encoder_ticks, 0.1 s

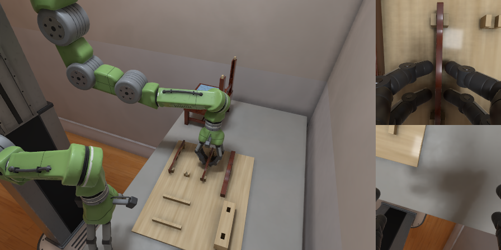R joints -7 -35 89 57 124 143 -162, 441 -150 128, 0 1 -100, 39 -92 -1, 126, tips 18 -74 147, 18 74 147, -18 74 147, -18 -74 147. L joints 12 9 56 29 50 -116 33, 576 252 42, 2 -21 -98, -99 -10 0, 12, tips 18 14 146, 18 -14 146, -18 -15 145, -18 14 146. Torso joints 728. Base. Camera 753 -339 735, -32 70 -64, 91 41 0
1968,1654,3056,2695,3464,3675,207,126,18,-74,147,18,74,147,-18,74,147,-18,-74,147,2187,2146,2684,2375,2620,734,2422,12,18,14,146,18,-14,146,-18,-15,145,-18,14,146,728,0,0,2048

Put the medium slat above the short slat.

1968,1649,3071,2684,3467,3671,210,126,18,-74,147,18,74,147,-18,74,147,-18,-74,147,2187,2148,2664,2391,2617,740,2418,7,18,12,147,18,-11,147,-18,-12,147,-18,12,147,726,0,0,2048
